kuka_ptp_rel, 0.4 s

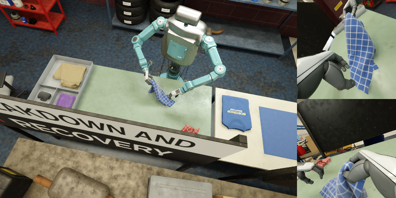R joints 50 36 -59 96 62 -26 64, 544 -24 184, -3 88 -48, 100 4 0, 0, tips 16 45 121, 21 56 125, 4 50 122. L joints 89 49 -106 93 84 -30 0, 540 196 110, 3 -3 -100, -71 71 -4, 39, tips 14 -20 124, 21 -74 126, 4 -74 125. Torso joints 356. Base. Camera 1387 331 1585, -42 -20 -89, -51 86 5

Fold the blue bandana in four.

R: PTP_REL {A1 -0.01, A2 0.03, A3 0.04, A4 0.11, A5 -0.11, A6 -0.05, A7 0.12}
L: PTP_REL {A1 -7.96, A2 -4.50, A3 -0.65, A4 -9.37, A5 6.58, A6 6.31, A7 -12.43}
L: GRIP(39.1)
